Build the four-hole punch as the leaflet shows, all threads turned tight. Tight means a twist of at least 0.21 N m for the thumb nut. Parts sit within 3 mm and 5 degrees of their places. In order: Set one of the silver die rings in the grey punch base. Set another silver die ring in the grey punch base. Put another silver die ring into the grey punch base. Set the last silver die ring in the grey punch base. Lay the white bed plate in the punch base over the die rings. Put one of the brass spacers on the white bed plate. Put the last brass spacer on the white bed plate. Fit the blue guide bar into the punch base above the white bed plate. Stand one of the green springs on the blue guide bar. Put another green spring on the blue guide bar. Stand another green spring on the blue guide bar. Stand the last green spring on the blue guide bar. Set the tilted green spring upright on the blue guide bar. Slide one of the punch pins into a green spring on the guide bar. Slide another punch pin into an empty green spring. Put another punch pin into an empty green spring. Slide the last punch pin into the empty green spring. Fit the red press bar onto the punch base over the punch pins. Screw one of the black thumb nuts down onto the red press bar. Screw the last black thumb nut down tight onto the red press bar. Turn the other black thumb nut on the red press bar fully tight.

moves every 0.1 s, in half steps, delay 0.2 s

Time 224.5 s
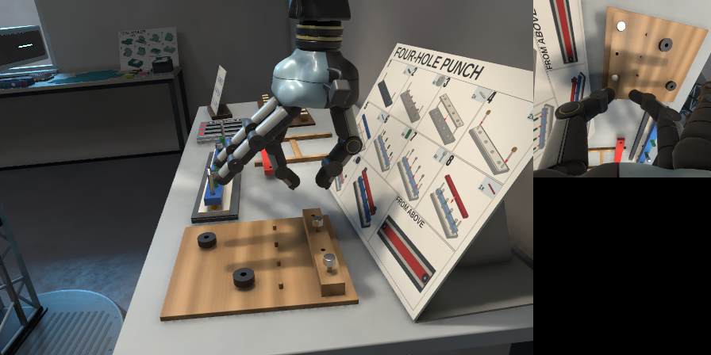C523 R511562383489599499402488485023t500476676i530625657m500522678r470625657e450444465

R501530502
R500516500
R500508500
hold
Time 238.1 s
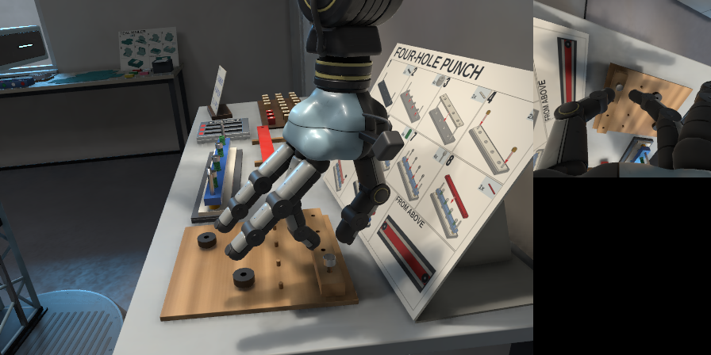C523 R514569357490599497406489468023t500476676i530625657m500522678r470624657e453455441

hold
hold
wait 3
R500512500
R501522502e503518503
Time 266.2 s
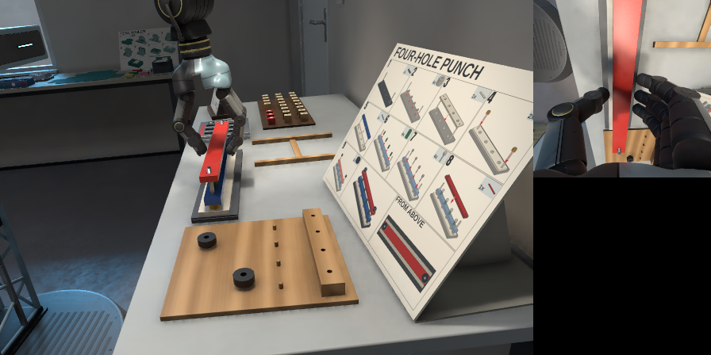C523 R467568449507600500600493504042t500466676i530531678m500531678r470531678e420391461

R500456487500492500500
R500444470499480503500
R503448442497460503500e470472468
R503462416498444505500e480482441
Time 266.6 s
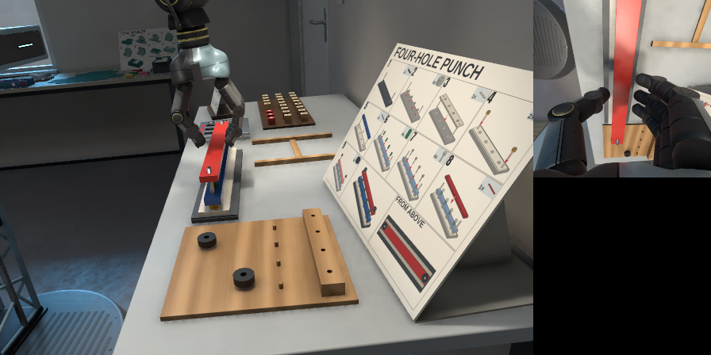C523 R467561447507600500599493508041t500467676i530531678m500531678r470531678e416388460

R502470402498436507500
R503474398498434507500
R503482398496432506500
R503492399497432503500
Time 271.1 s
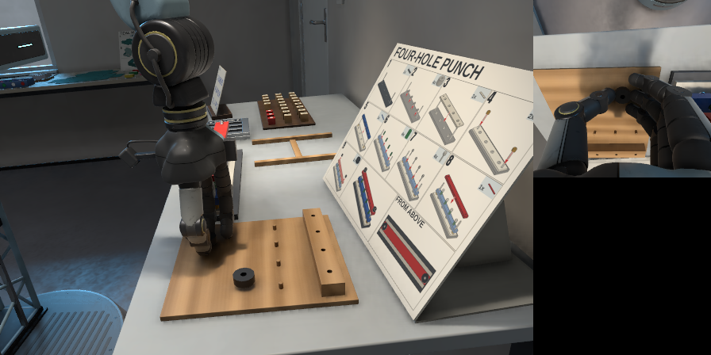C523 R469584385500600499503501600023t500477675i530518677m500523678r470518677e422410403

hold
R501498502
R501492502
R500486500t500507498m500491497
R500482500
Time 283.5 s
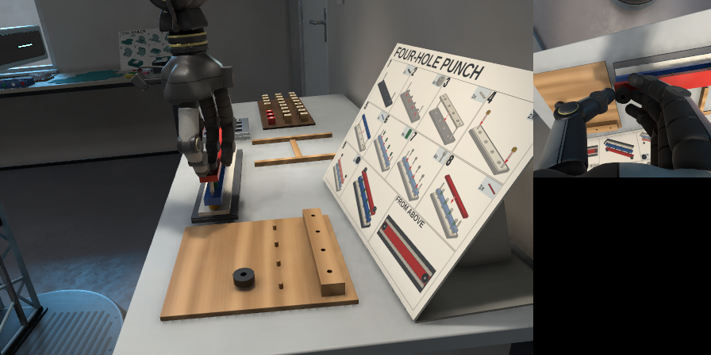C523 R468562410500600500527500596025t500477675i530517676m500524678r470517676e415391426

R500500500500602500500i500499500m500488497r500499500
R500498500500602500500
R499498498500600500500
R499500498500600500500
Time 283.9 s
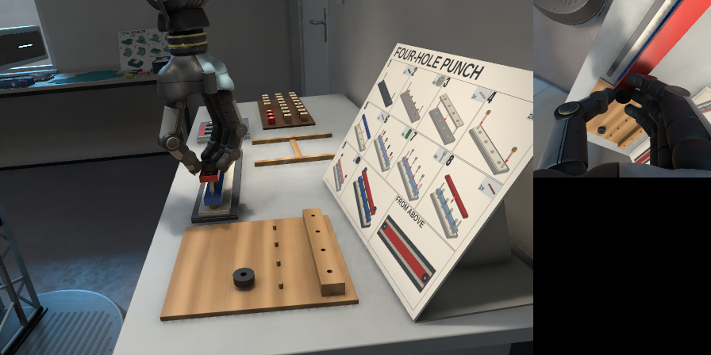C523 R468562411500600500591500542025t500477675i530515676m500525679r470516676e419391439

R499500498500602500500e518512559
R499500498500602500500
R497500499501602502500
R497500499501602502500
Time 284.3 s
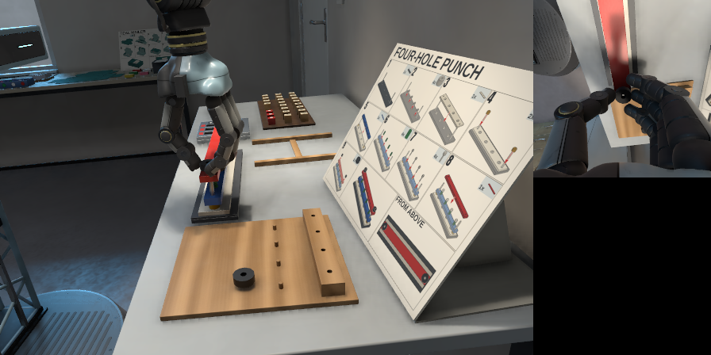C523 R468562411500600501597500477025t500477675i530515676m500525679r470515676e421393447

R497500499501602502500
R497500499500600500500
R497500497500598500500e514524559
R495500498501598502500
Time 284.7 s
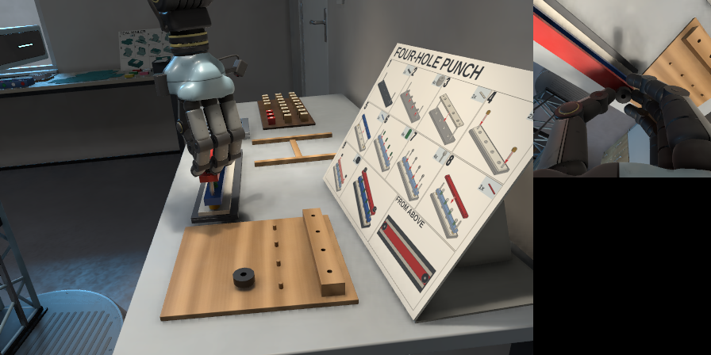C523 R469562411500600500545500411025t500477675i530515676m500525679r470515676e425397461

R496500499501596502500
R496500499501594502500
R494500500501592502500
R494502500501592502500
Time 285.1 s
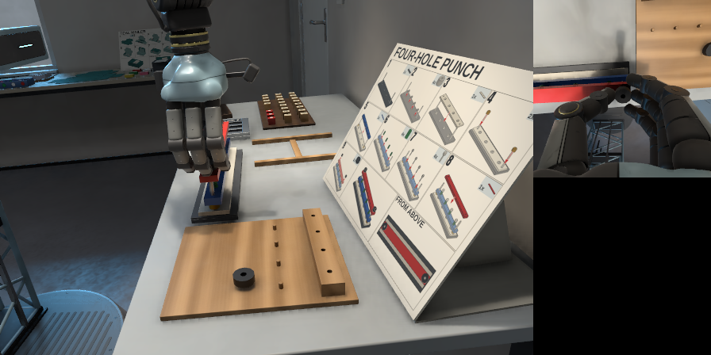C523 R469562411501600500483500401025t500477675i530515676m500524679r470515676e428402470

R494500500500584500500e511528543
R494500502500572500500
R494500502501550502500t500504499m500494499
R494502502501524502500t500501500m500500501
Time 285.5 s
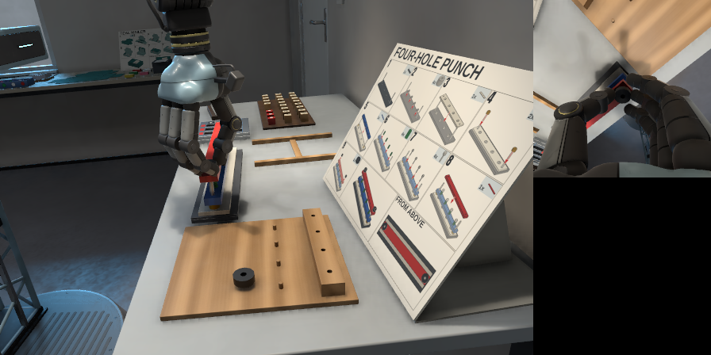C523 R469562411501600500421500439025t500476675i530515676m500524679r470515676e430409482

R494502502500508500500t500499500i500501500m500501500r500501500
hold
R494502500503500501500t500499499i500502500m500501499r500502500
Ri500502500r500502500
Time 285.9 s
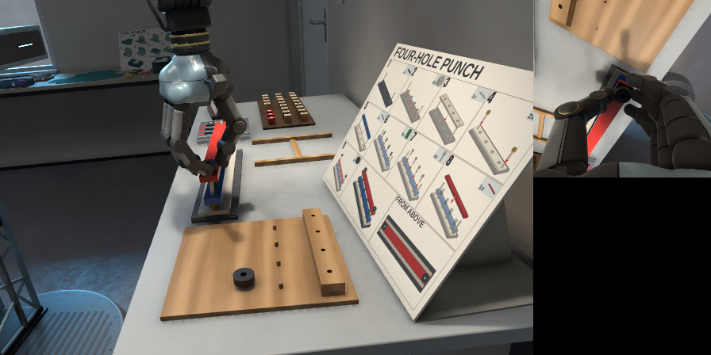C523 R469562411500600499411500454027t500475676i530515676m500525680r470515676e431410483

R497498499500488500500t500496499i500506500m500505499r500506500
R498496501498462501500t500494500i500510501r500510501
R498496501500438500500t500494500i500510501m500503499
R499498498500422500500t500497501i500507502r500507502e491476467
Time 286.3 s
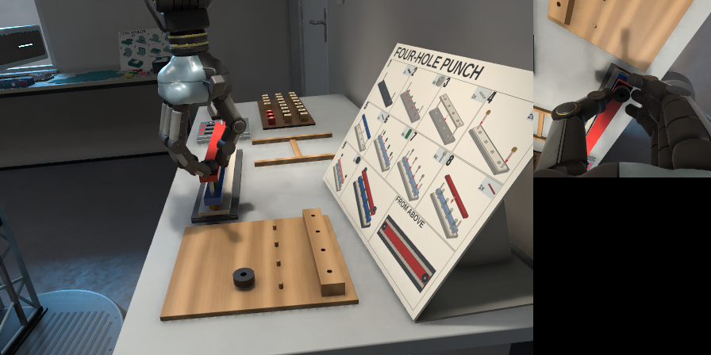C523 R469562411500600500413500451031t500472675i530518676m500527679r470518676e431409482

R499498498500412500500t500500501i500504501m500499500
R499500503500408500500
R500498500500406500500
R499498498500404500500t500501500r500501500e489478457
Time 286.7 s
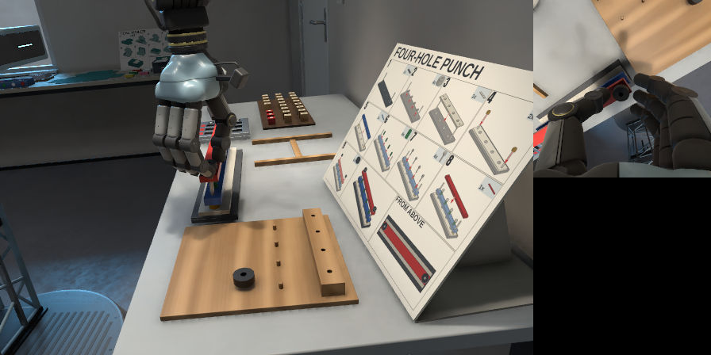C523 R468561411500600500459500409038t500468676i530528678m500529678r470528678e428403472

R502498499500404500500
R501500502500402500500
R500500500500398500500
R499500498500398500500
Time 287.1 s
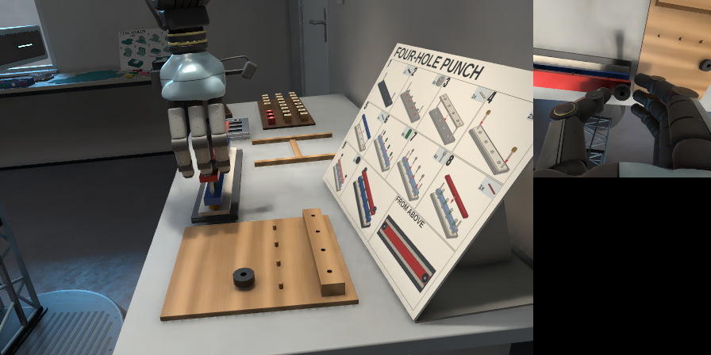C523 R468561411500600500521500402037t500469676i530528678m500529678r470529678e426399465

R500498500500398500500
R500498500500398500500
R500500500500398500500
R500500500500398500500e486490454
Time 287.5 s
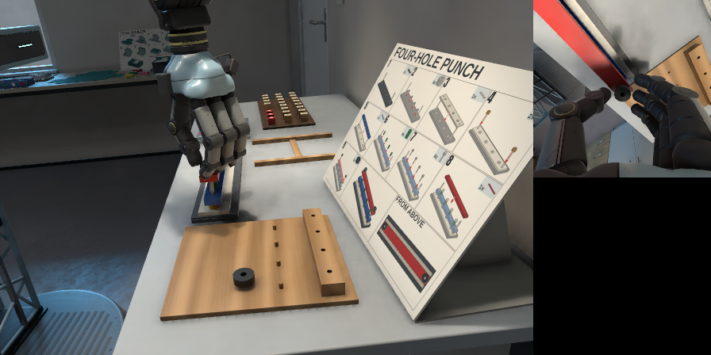C523 R468561411500600500588500452037t500469676i530528678m500529678r470529678e422393450

R500500500500398500500
R500498500500398500500
R499498498500398500500
R499500498500398500500
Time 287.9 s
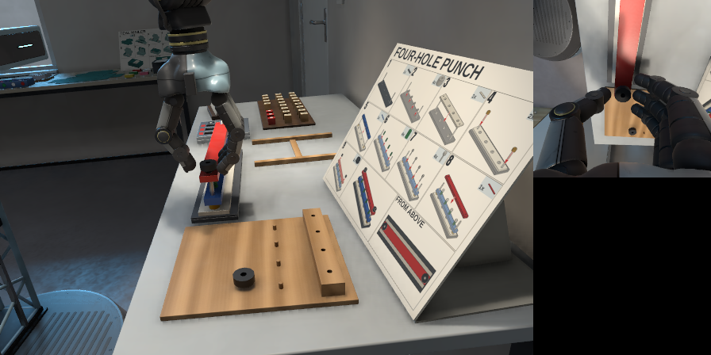C523 R468561411500600500598500518037t500469676i530528678m500529678r470529678e420392443

R500500500500398500500
R500500500500398500500
R500500500500398500500e488498458
R500500500500398500500
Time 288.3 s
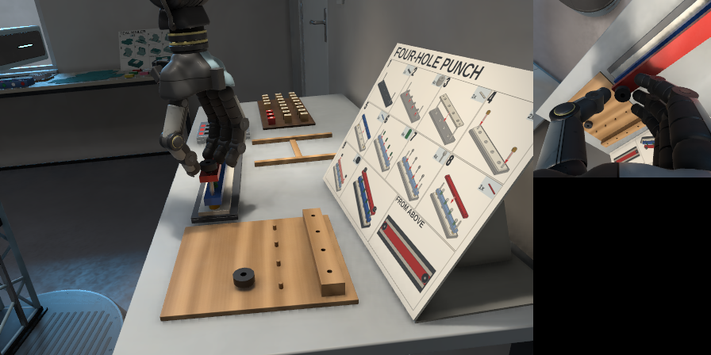C523 R469561411500600500558500582037t500469676i530528678m500529678r470529678e416390431

R501500502500400500500
R498502501500414500500
R500504500500432500500
R500504500500460500500
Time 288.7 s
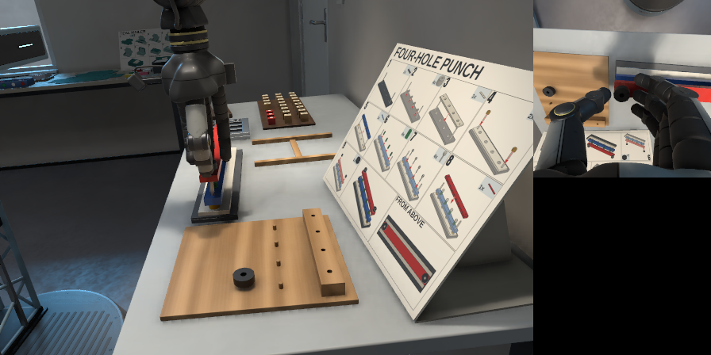C523 R469561411500600500485500599037t500469676i530528678m500529678r470529678e414390422

hold
hold
hold
Rt500504500i500497500m500497500r500497500
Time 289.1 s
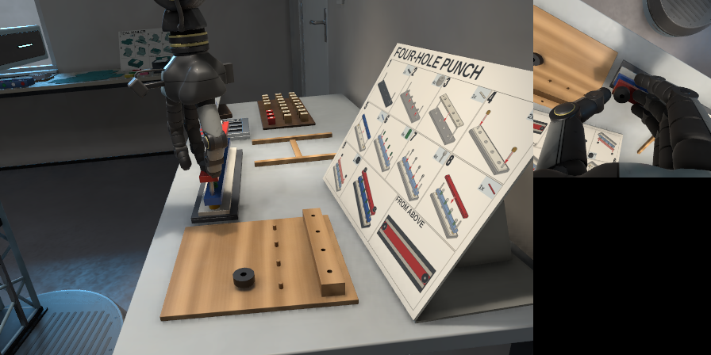C523 R468562411500600500453500588037t500469676i530528678m500529678r470529678e413391417

R500500500500502500500t500506500i500495500m500495500r500495500
Rm500495500r500495500
R502500499500502500500t500506500i500495500m500495500r500495500
R501500497500504500500t500501500i500496500m500495500r500495500
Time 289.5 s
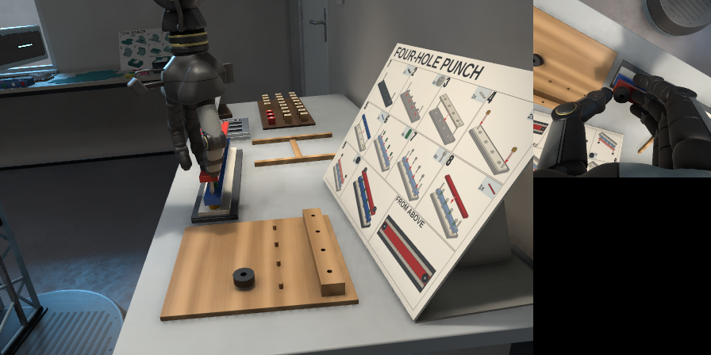C523 R468562411500600500454500589030t500472676i530525678m500525678r470526678e413391417

R499500498500508500500t500503499i500500499m500498500r500499500
R500500500500528500500t500506497i500499499m500496498r500499499
R500500500500552500500t500511496i500497499m500494497r500497498
R500500500500576500500t500511496m500493497r500496498
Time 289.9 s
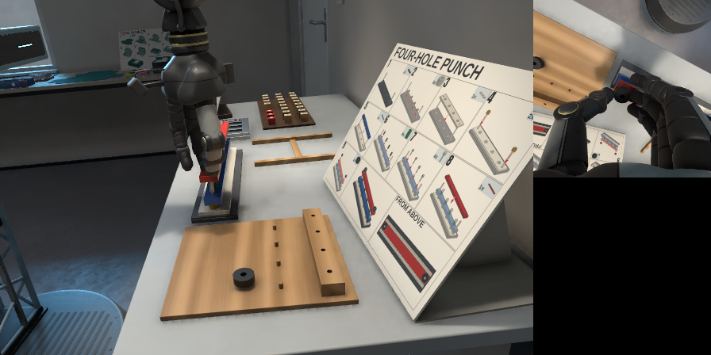C523 R469562410500600500464500593026t500475676i530522677m500524679r470522678e413391418

R498500501500594500500i500497499m500491498e515496550
R498498501500602500500r500498500
R499498503500604500500
R498500501500604500500i500499500m500490497
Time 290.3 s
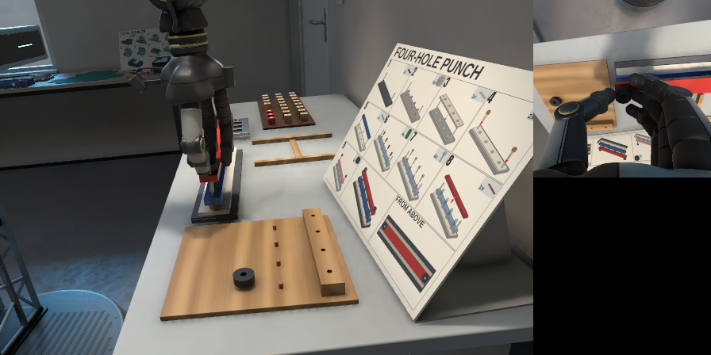C523 R468562410500600500528500596025t500477675i530519676m500525678r470518676e416391427

R500500500500602500500t500509497r500499500
R500500500500602500500i500499500m500489497
R500498500500602500500e516506560
R500498500500604500500
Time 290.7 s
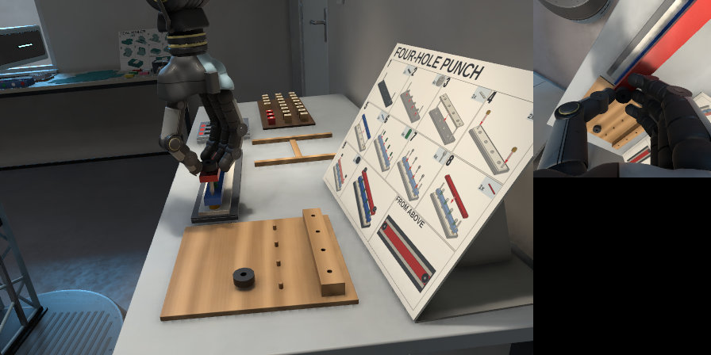C523 R468562411500600501587500549025t500477675i530518676m500525678r470517676e419391436

R500500500500604500500
R500500500500602500500
R500500500501602502500
R499500498501602502500
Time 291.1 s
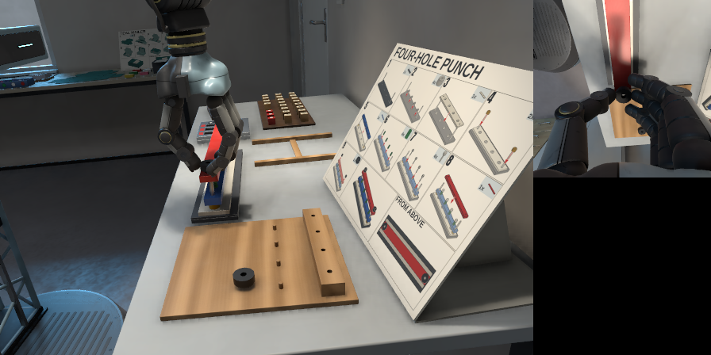C523 R468562411501600501598500483025t500478675i530517676m500526679r470517676e421393446

R499500498500602500500
R497500499500600500500e515522562
R500500500501600502500i500499500m500489497
R503500501501598502500r500499500
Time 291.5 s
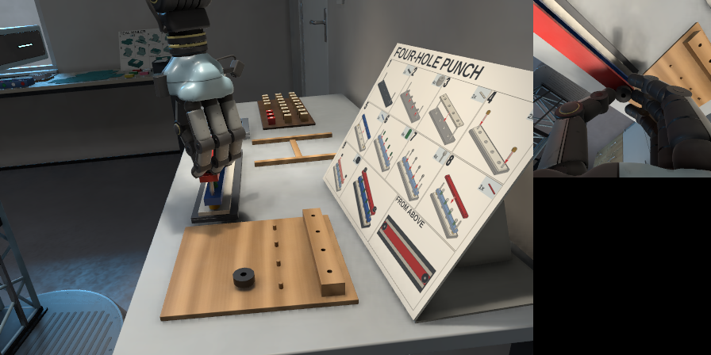C523 R468562411501600501551500414023t500478675i530517676m500524678r470517676e425397460

R500500500500598500500
R500500500500596500500
R500500500500594500500
R501500497500592500500e513530550
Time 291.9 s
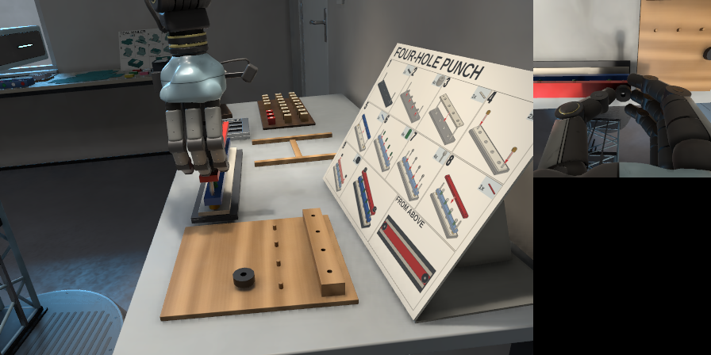C523 R469562411500600500480500402023t500478675i530517676m500524678r470516676e428402471

R499500498500590500500
R499500498501586502500
R499500498501576502500
R499500498500556500500t500506499m500494498
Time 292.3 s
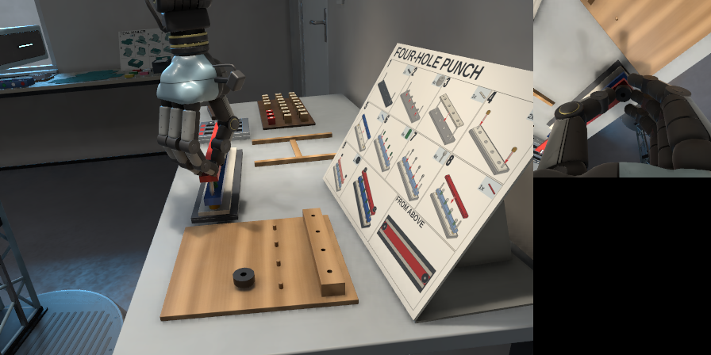C523 R469562411500600500428500430023t500477675i530517676m500524678r470516676e430407479

R497500497500530500500t500501500m500499500
R497500497500510500500t500499500i500501500m500501500r500501500
hold
R497500499500500500500t500500499i500502500m500502500r500502500
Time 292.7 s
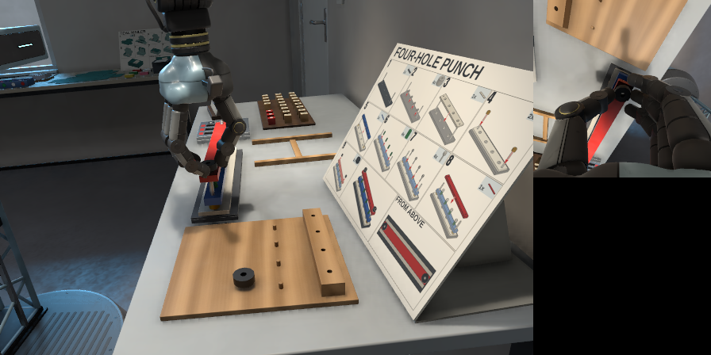C523 R469562411500600500409500459025t500476676i530517676m500524679r470516676e431411484

R497500499500502500500t500500499i500502500m500502500r500502500
R497498499500492500500t500497499i500505500m500505500r500505500
R497496499500466500500t500495500i500508501r500509501e495490491
R498494501500442500500t500494500i500508502r500509502
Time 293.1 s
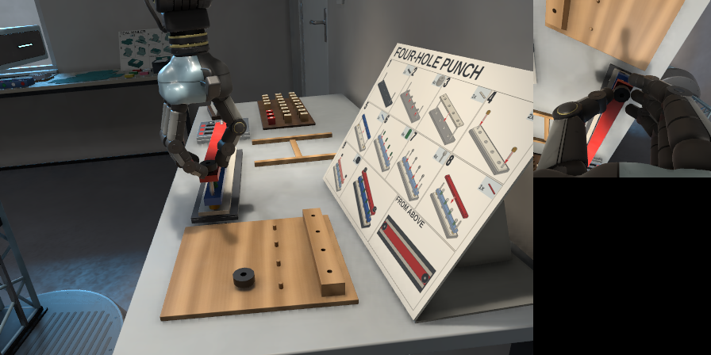C523 R469562411500600500409500460029t500474676i530519676m500526679r470518676e431411484

R500496500500422500500i500506501m500501499r500507501
R500500500500412500500t500499501i500504501
R500500500500408500500t500501500r500502500e491474461
R500500500500408500500t500501500
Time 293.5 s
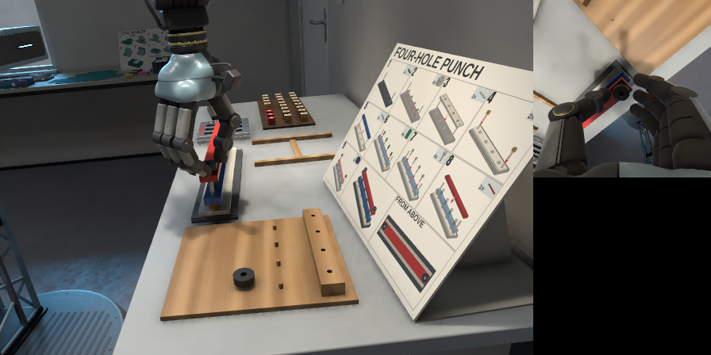C523 R469561411500600500437500422038t500468676i530527678m500529678r470527678e429407479

R500498500500408500500
R500498500500406500500
R500498500500404500500
R500500500500402500500e488480453
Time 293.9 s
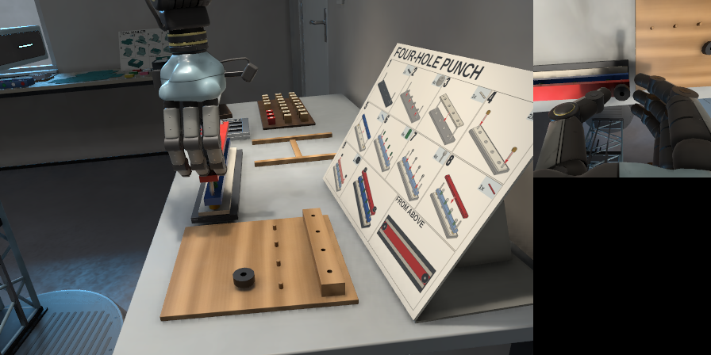C523 R468561411500600500501500400037t500469676i530528678m500529678r470528678e427401470

R500500500500400500500
R500500500500398500500
R500498500500396500500
R499498498500396500500
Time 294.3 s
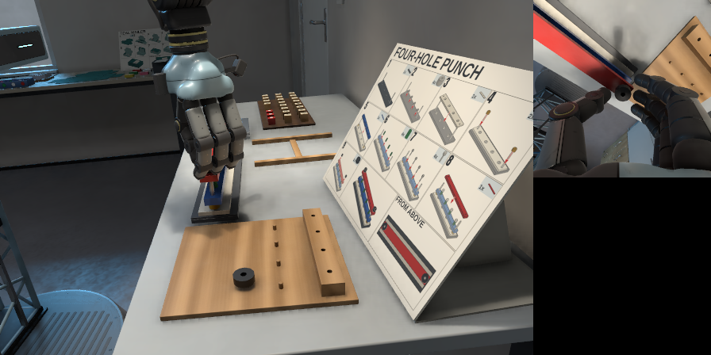C523 R468561411500600500576500435037t500469676i530528678m500529678r470528678e424395456

R500500500500396500500
R500500500500396500500e486488452
R500500500500396500500
R500498500500396500500
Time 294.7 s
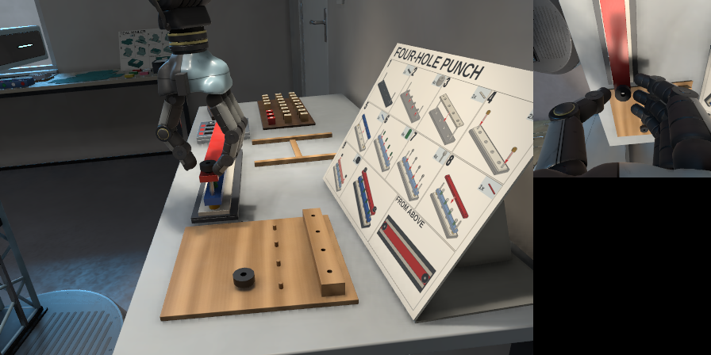C523 R468561411500600500600500498037t500469676i530528678m500529678r470528678e421393447

R500498500500396500500
R500500500500396500500
R500500500500396500500
R500500500500396500500e486498454
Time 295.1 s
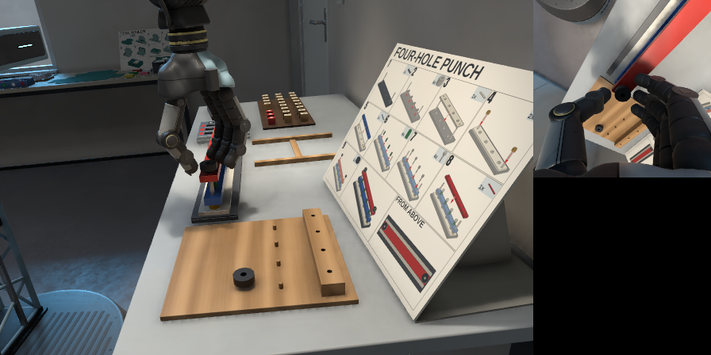C523 R468561411500600500572500569037t500469676i530528678m500529678r470528678e418391436

R500500500500396500500
R500500500500396500500
R499502498500404500500
R499504498500420500500
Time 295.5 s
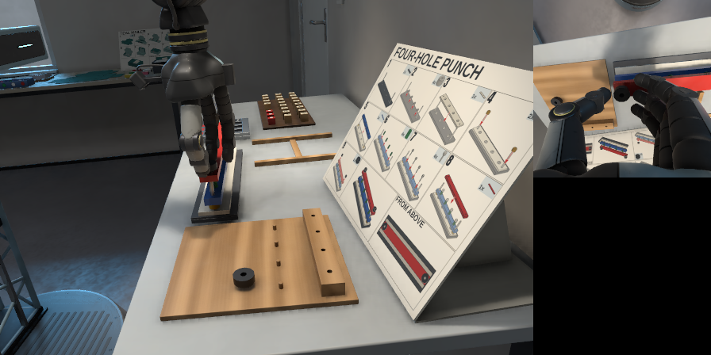C523 R469561411500600500501500600037t500469676i530528678m500529678r470528678e415390426

R501504502500446500500
R501502502500474500500
hold
hold
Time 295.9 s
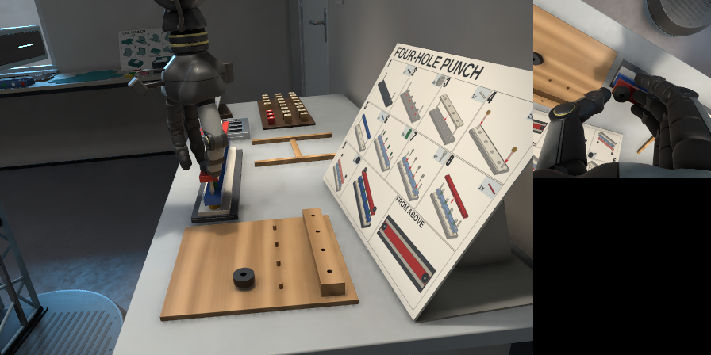C523 R469562411500600500450500587037t500469676i530528678m500529678r470528678e413391417

R500500500t500501500i500499500r500499500
R500500500500504500500t500505500i500495500m500496500r500496500
R499500498m500493500
R499500498500502500500t500505500i500495500m500491500r500496500
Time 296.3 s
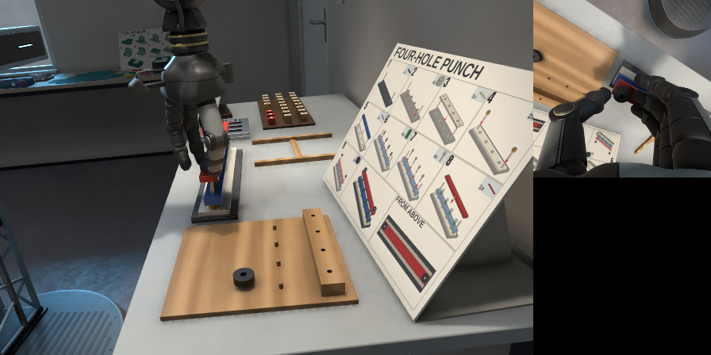C523 R469562411500600500451500587036t500470676i530527678m500529678r470527678e413391417

R499500498500502500500t500505500i500495500m500496500r500496500
R502500499500508500500t500505500i500496500m500501500r500496500
R502500499500528500500t500499500r500496500
R500500500500554500500t500503499i500499500m500496499r500500499e509496531
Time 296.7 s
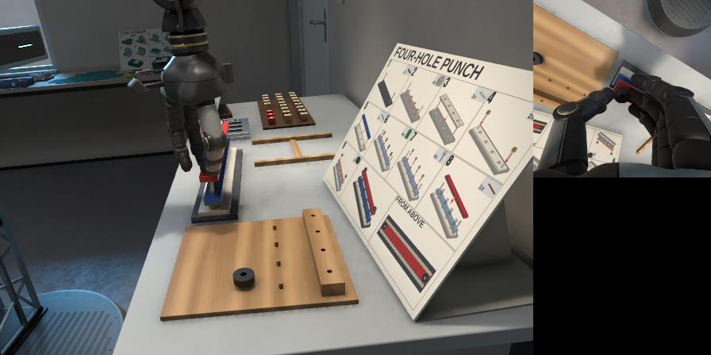C523 R469562410500600500453500588026t500475676i530522678m500524678r470523678e413391417

R498500501500580500500t500507497i500498499m500494499r500499499
R498500501500598500500t500511496i500496498m500492498r500498499
R497500499500606500500
R498500501500606500500t500510497i500497499m500492498r500497499e516500554
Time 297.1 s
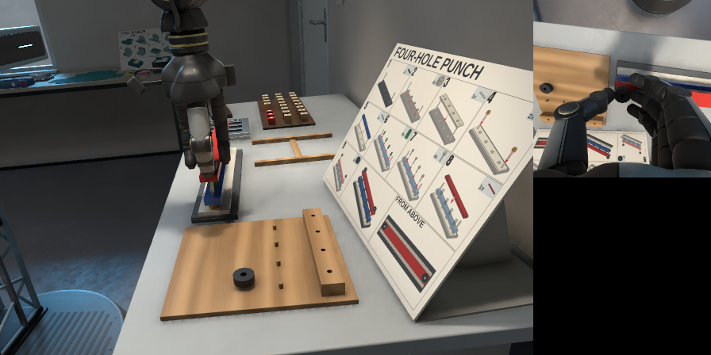C523 R469562410500600500508500600024t500477675i530519677m500524678r470520677e415391425

R498498501500606500500m500491498
R499498503500606500500r500498500
R499500503500606500500i500499500m500490497
R501500502500606500500m500489497e518508557
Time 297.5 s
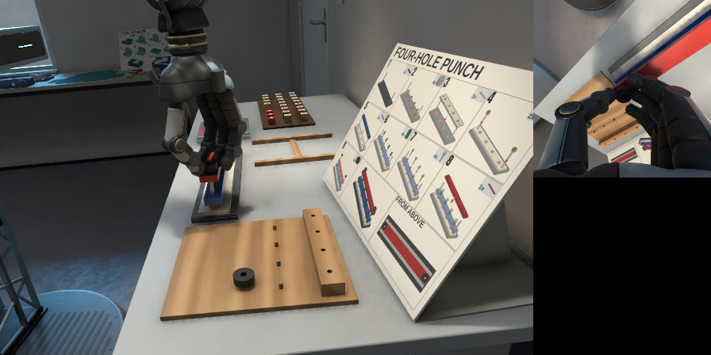C523 R468562410500600500577500564023t500478675i530516676m500525678r470518676e418391435

R501500502500606500500r500499500
R500500500500606500500
R500500500500606500500
R500500500500606500500e517516562
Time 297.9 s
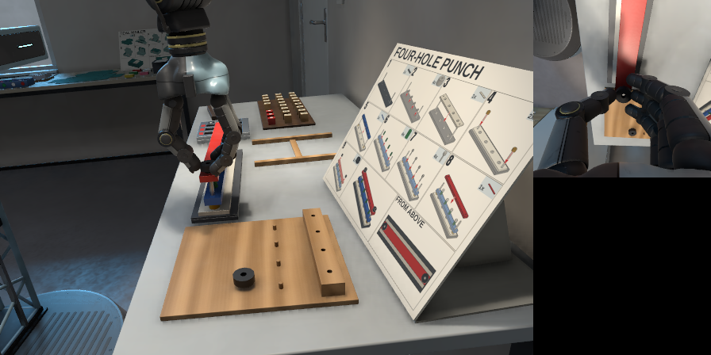C523 R468562411500600500600500499023t500478675i530515676m500525678r470517676e421392444

R500500500500604500500t500507497
R500500500501602502500t500507498
R499500498501600502500
R499500498500600500500
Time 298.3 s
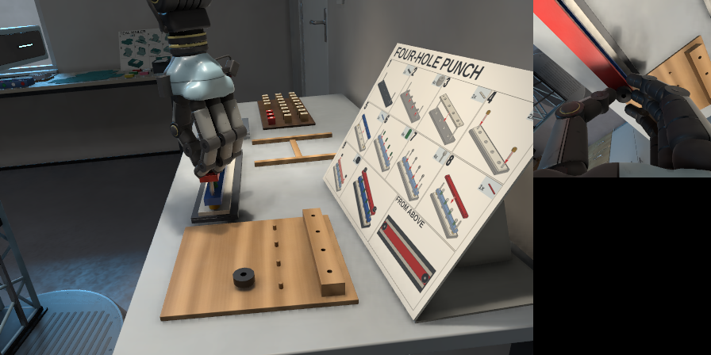C523 R468562411500600500570500428023t500478675i530515676m500525678r470517676e424395456

R497500499500600500500e515526556
R497500499500598500500m500490498
R497502499500596500500i500500501
R496500499500594500500t500507498r500501501
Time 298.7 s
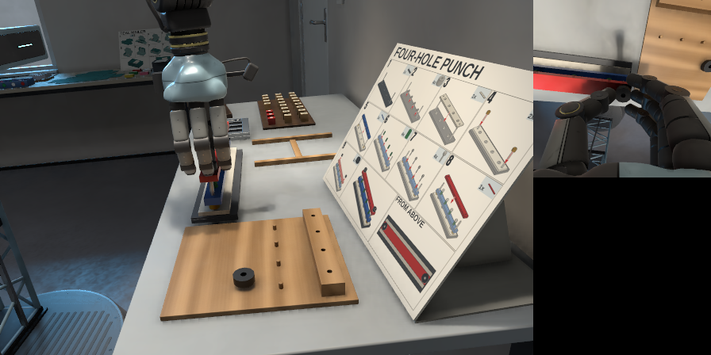C523 R469562411500600500502500400023t500478676i530515676m500524678r470517676e427400468

R496500499501592502500i500501501e512532547
R496502499501590502500t500506498m500492497
R496502499500588500500t500506498i500501500m500493498r500501500
R496502499500580500500t500505498e508528535
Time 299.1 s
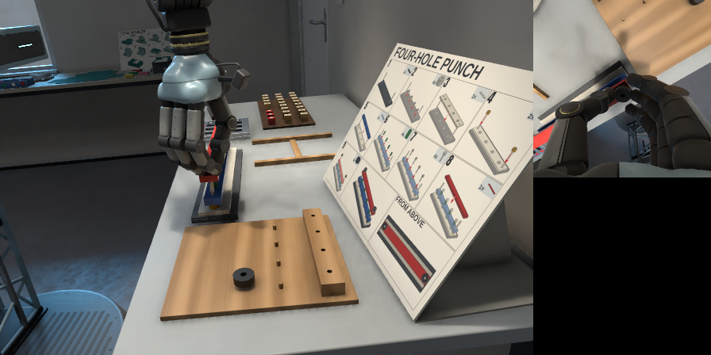C523 R469562411500600500430500428023t500477676i530516677m500524679r470518677e430408480

R496502499501566502500t500504499i500501500m500495499r500501500
R496502501501540502500t500502499m500498499
R496502501500516500500t500501500i500499500m500501500r500499500
R496502499500504500500t500499500i500501500r500501500
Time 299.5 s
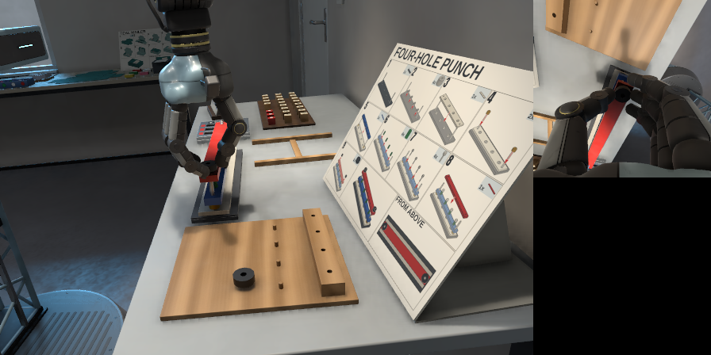C523 R469562411500600500406500467024t500476676i530517677m500524679r470518677e431412485

Rm500501500
R496500499500502500500t500499500i500502500m500501500r500502500
R496500499500500500500t500498500i500503500m500503500r500503500
R497498499500476500500t500494499i500508500m500506499r500507500
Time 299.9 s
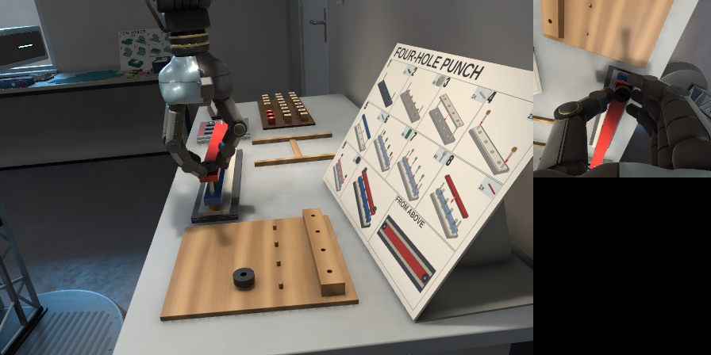C523 R469562411500600500404500472028t500474676i530517677m500525679r470519677e431413486

R499496498500448500500t500493499i500510501m500505500r500508501e496484482
R500494500500426500500t500495500m500502500
R501496502500414500500t500499500r500504501
R500498500500410500500i500502500r500502500
